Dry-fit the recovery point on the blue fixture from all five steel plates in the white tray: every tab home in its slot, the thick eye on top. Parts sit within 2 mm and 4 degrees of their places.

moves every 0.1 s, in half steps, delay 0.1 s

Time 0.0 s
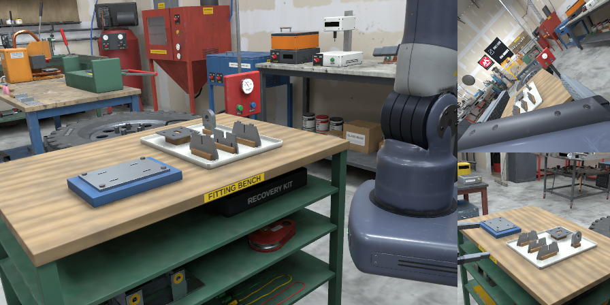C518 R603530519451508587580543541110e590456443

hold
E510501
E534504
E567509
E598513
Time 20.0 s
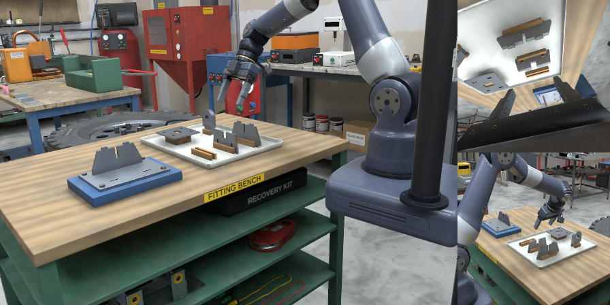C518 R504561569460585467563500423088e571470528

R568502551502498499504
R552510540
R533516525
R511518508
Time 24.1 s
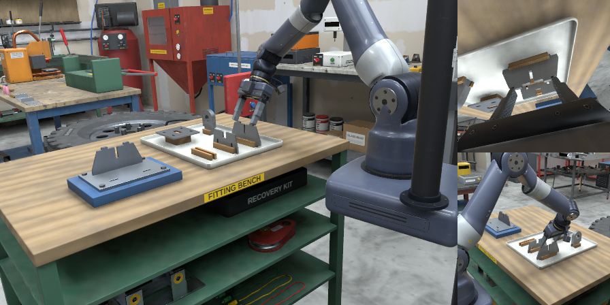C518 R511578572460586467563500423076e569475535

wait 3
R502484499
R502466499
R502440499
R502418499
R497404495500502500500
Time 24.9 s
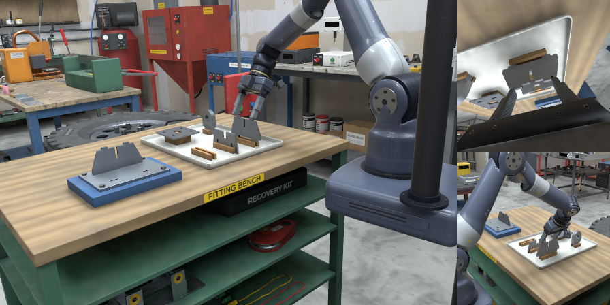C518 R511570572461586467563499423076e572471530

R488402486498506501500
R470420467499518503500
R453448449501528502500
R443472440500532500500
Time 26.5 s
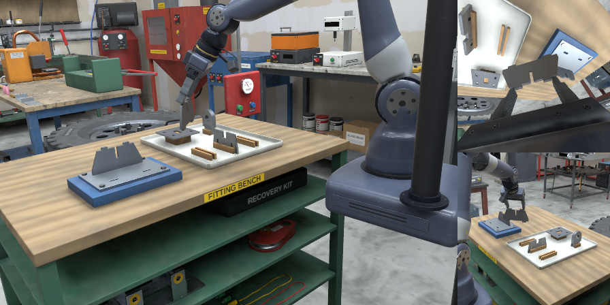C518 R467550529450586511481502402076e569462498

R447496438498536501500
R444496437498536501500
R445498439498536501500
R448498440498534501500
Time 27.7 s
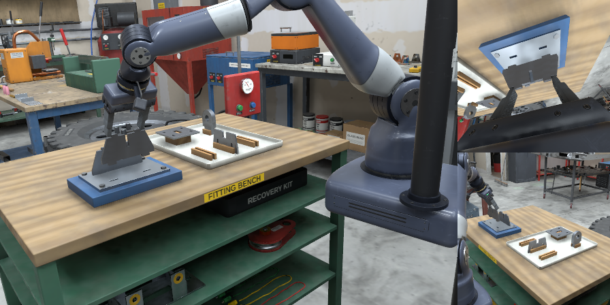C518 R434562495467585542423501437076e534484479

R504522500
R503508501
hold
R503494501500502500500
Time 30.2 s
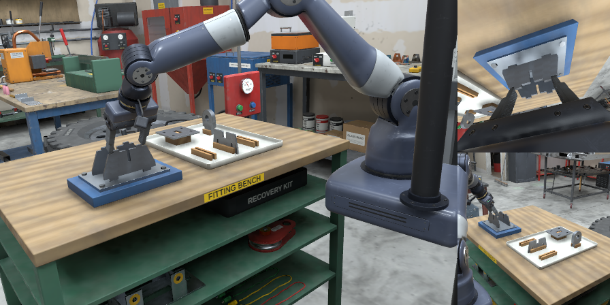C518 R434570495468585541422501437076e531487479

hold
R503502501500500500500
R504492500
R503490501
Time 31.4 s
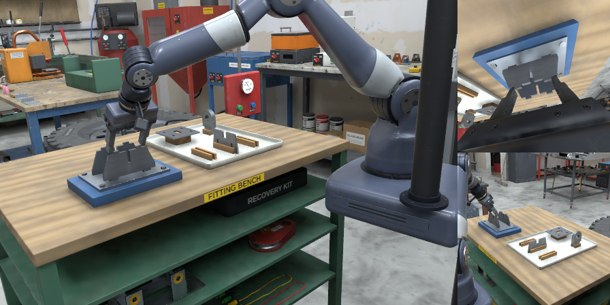C518 R434571495467585542422501437076e531487479

R504496500
R505496502
hold
R504496503
R501496502
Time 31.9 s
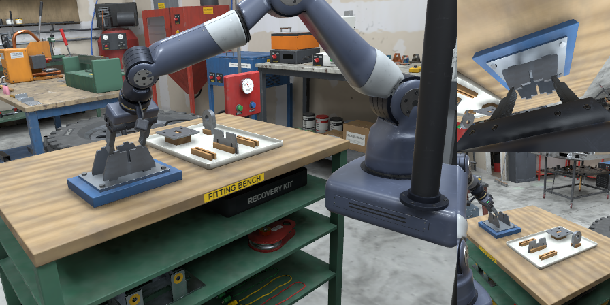C518 R434571495467585542422501437076e532487479

R503498501
R504502500
R504502500
R503500501
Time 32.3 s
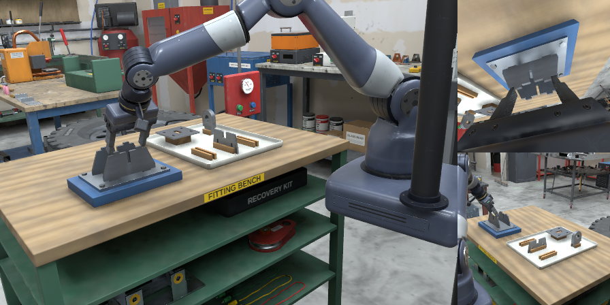C518 R434571495467585542422501437076e531487479

hold
hold
R504498500
hold
hold
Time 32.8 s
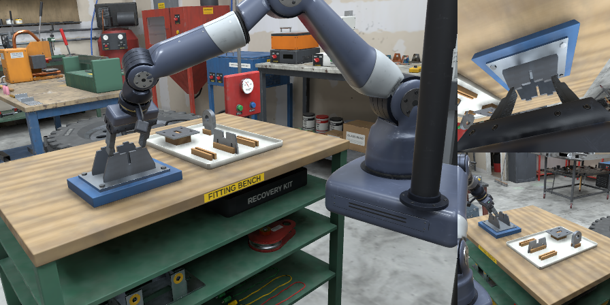C518 R434572495467585542422501437076e531488479

hold
R503500501500500500516
hold
hold
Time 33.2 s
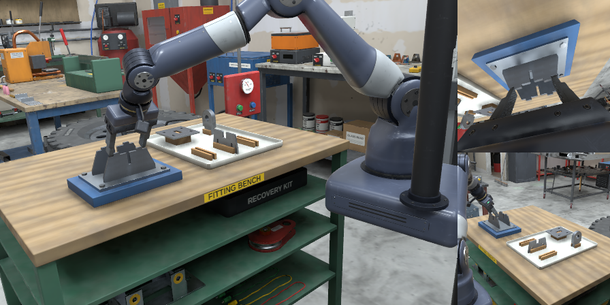C518 R434572495467584542422501437085e531488479

hold
hold
hold
R505492497
R510478490
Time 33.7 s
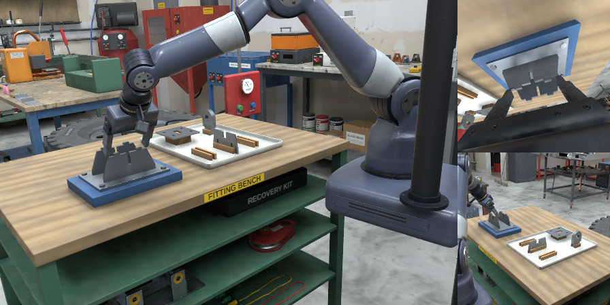C518 R435572495467585542422501437092e531488479

R521460484
R531442478
R548444496499500498492
R566464532
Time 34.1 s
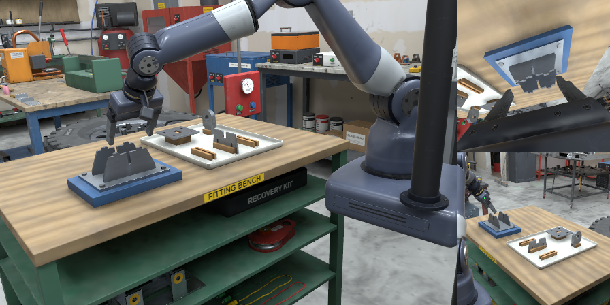C518 R441561491467585542422501437089e539480478

R577486560500500500486
R579500570
R575506572500500500492
R574508575
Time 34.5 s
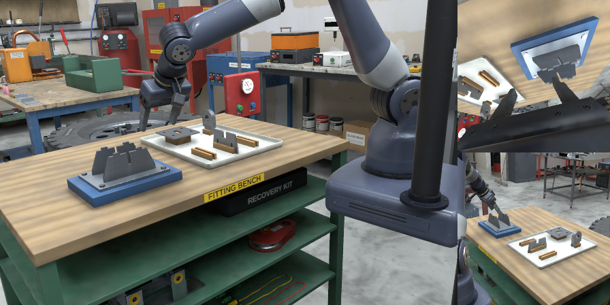C518 R458560506467585541423501437067e552470485

R574508575500500500492
R576508574
R576506574500502500492
R573506573
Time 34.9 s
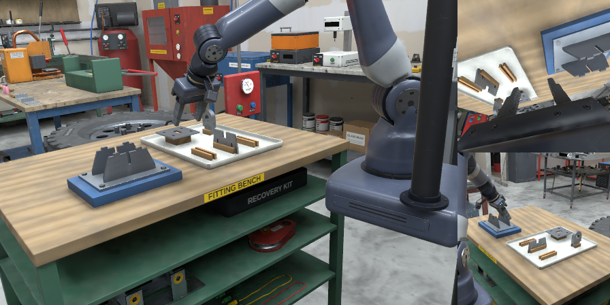C518 R474562522467585541423500437051e563464491

R574508575501500497492
R574508575
R574508575500500500492
R574508575
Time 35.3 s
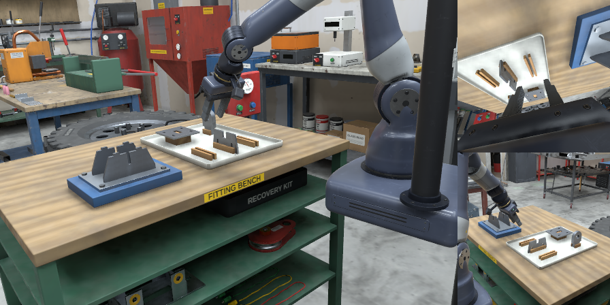C518 R489564536467585541423501436039e571461495

R565520574500502500495
R541536569
R519548558502500499500
R500548541
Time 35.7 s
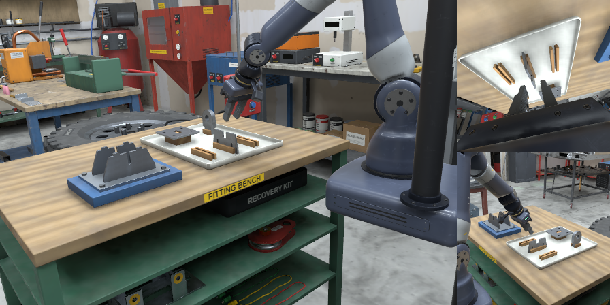C518 R500570551467585541423501437030e575460500

R491540525
R490526515
R495514507
hold
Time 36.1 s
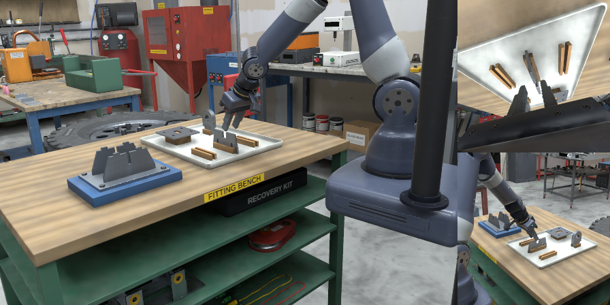C518 R499578557468585541423501436030e567464505

hold
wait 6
R497506506
R491516512
R486526515
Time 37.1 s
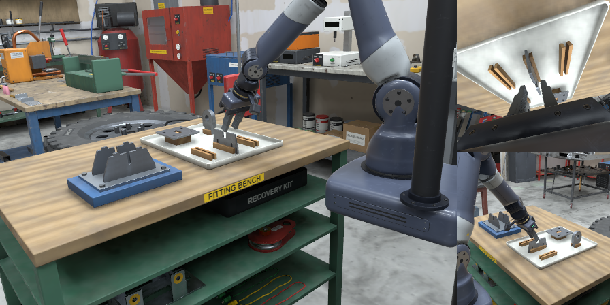C518 R498579557467585541423501436030e566465506

R483534519
R486534520
R491530517
R492520511
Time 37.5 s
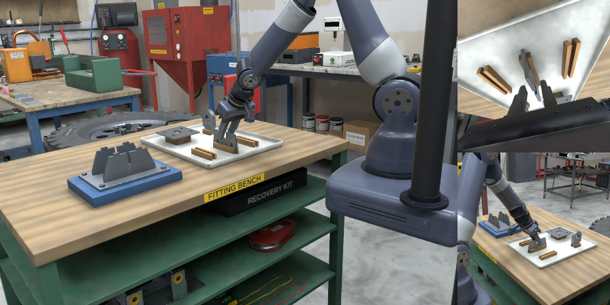C518 R494587561468585541423501436030e557470512

R496512505
R499506503
hold
hold
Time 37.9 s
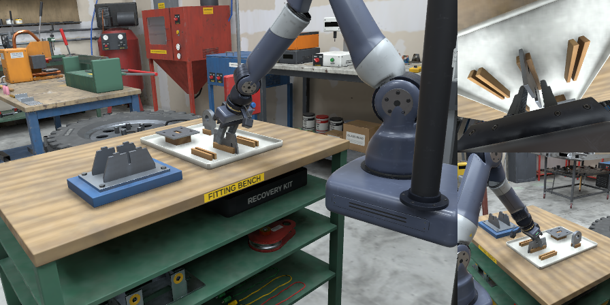C518 R493590563467585541423501436030e556471513

R502498499500500500470
hold
hold
hold
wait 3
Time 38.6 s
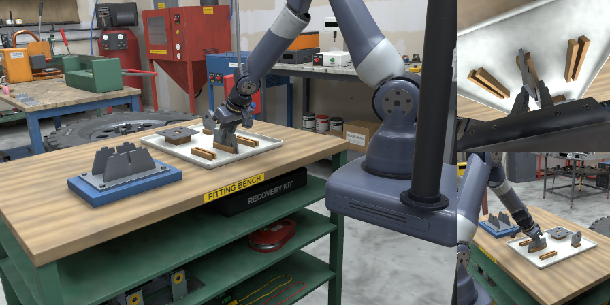C518 R493590563468585541423501436013e556471513

hold
hold
hold
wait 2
R503482501
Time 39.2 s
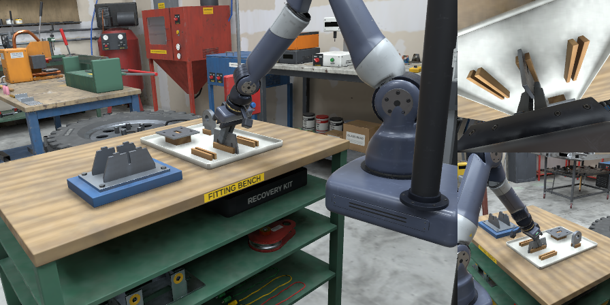C518 R493590563467585541423501436006e556471513

R503462501
R503436501
R502416499
R493402492
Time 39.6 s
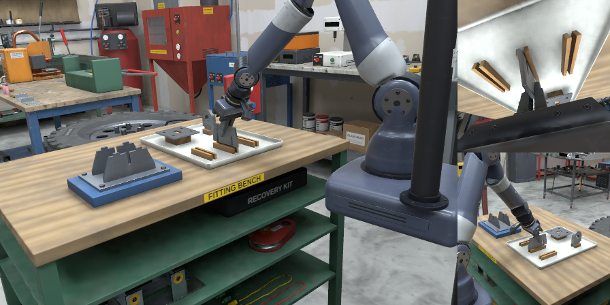C518 R493580563468585541423501437006e563466509

R481400479
R459422459
R440450442
R427474431
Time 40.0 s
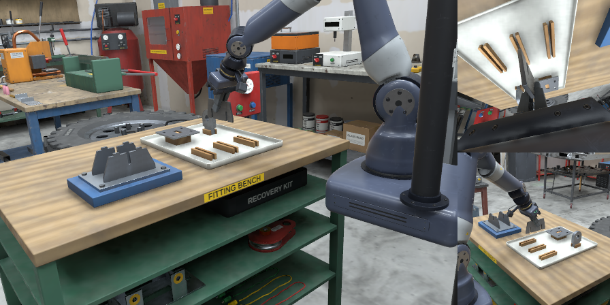C518 R489563558468585541423501437006e569463503

R426488429
R425494428
R424494426
R424494426
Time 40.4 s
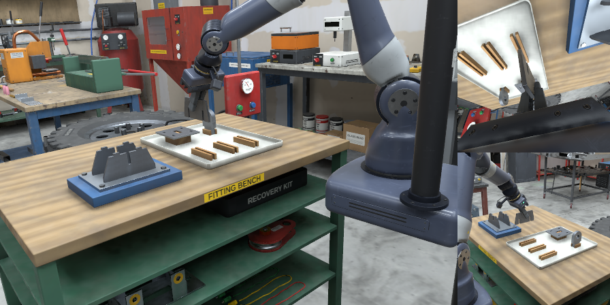C518 R472559543468585542422502437006e560466498

R425494428
R425492428
R426492429
R424492426
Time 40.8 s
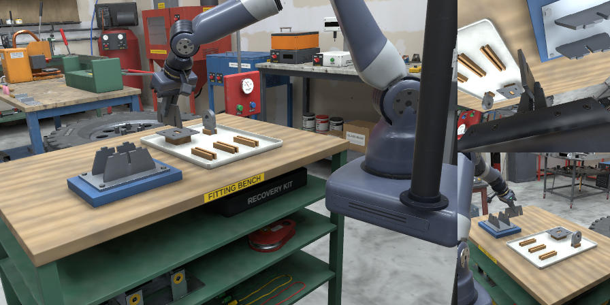C518 R454559527468585542422502437006e549472493

R428494428
R429494432
R434494436
R451506450
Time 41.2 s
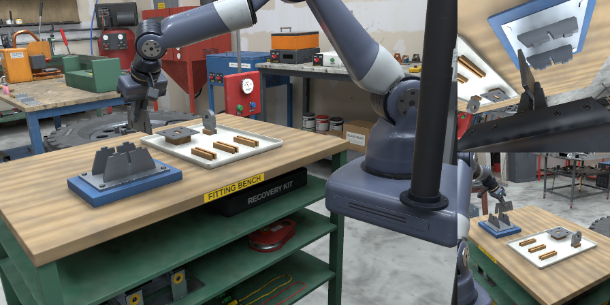C518 R435558509468585542422502437006e534484485

R467516466
R484520484
R497518495
R503510501
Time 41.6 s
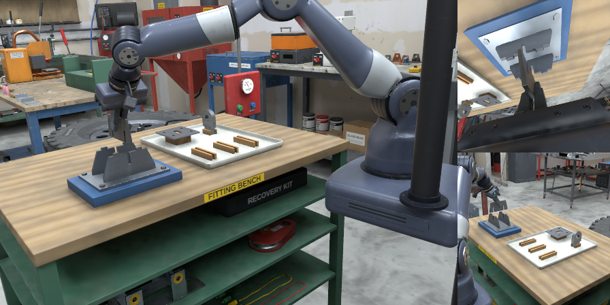C518 R428562503468585542422502437006e529490483

hold
hold
hold
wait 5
R504504500
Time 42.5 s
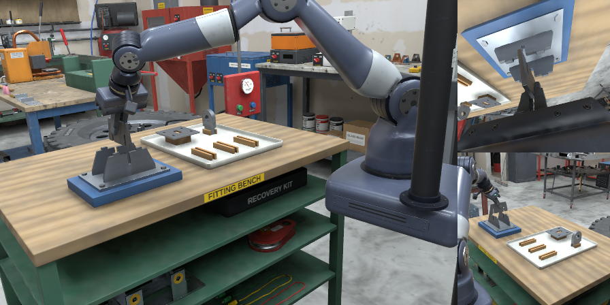C518 R428563503467585542422501437006e529490483

R503512498
R503514498
R504514500
R503518501
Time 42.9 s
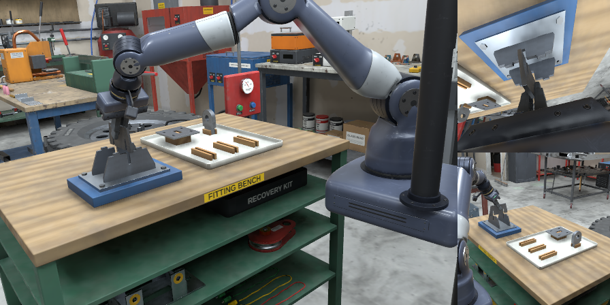C518 R428567503468585542422502437006e528490483

R503522501
R503524501
R503524501
R503522501
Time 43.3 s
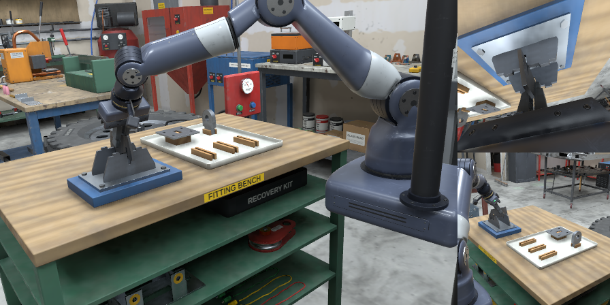C518 R428573503468585542423501437006e527492483

R504516500
hold
R503502501
hold
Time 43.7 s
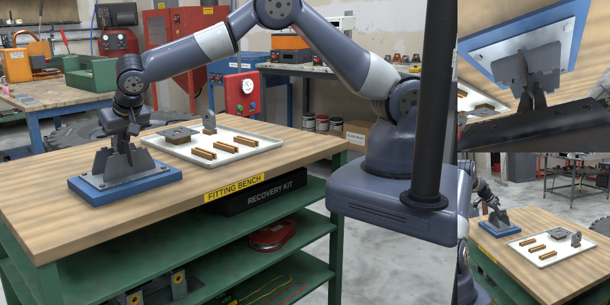C518 R428575503467585542423501437006e526493483

hold
R504504500
R504514500
R504520503
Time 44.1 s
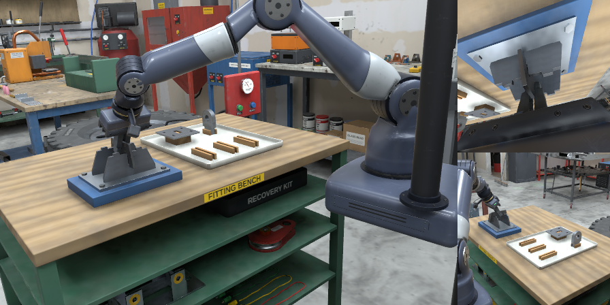C518 R428576503467585542422501437006e526493483

R504520503
R504516503
R504512503
hold
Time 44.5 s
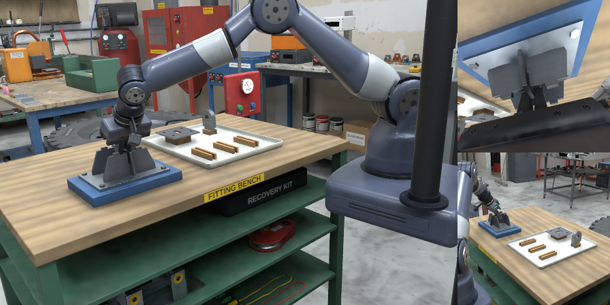C518 R428582503467585542422501437006e524496483

hold
R504500503500500500524
hold
hold
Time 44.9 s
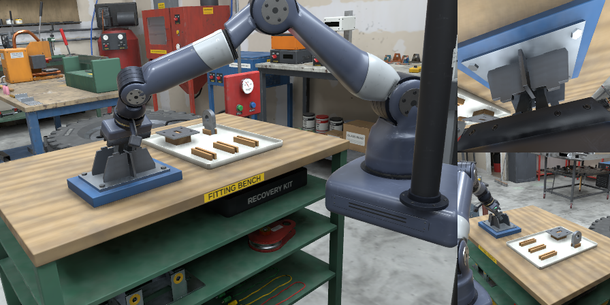C518 R428582503467585542422501437014e524496483

R502498499
hold
hold
R504496500
R508484493
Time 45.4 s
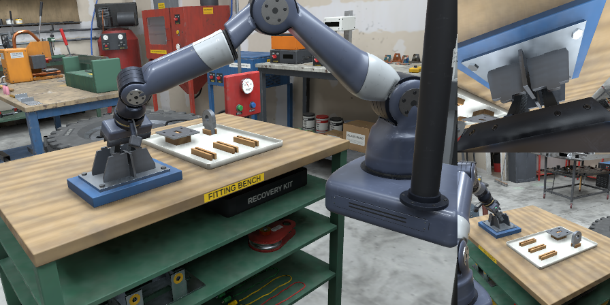C518 R428582503467585542422501437030e525496483

R512470489
R520450482
R530436483500500500511
R539440517
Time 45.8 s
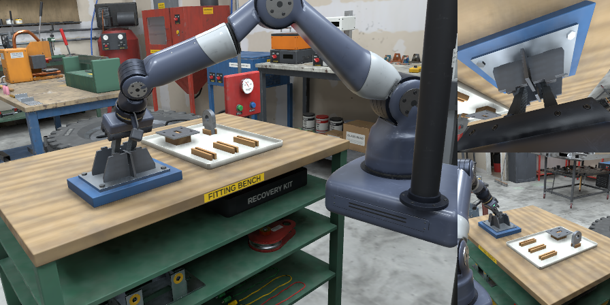C518 R430576501467585542422501437030e527492482

R544458558501500502520
R543478584
R539492593502500499512
R537496598502500499500
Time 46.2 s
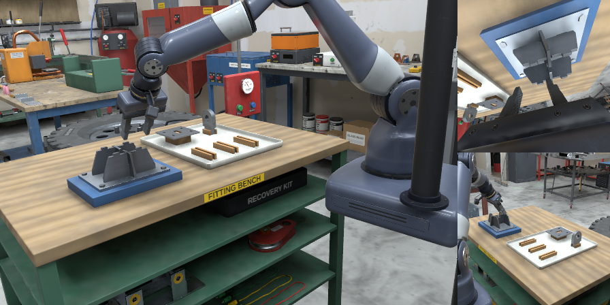C518 R440566513466584542423501437056e538480489

R536496597501500502512
R539496597
R539496597501500502512
R537496594
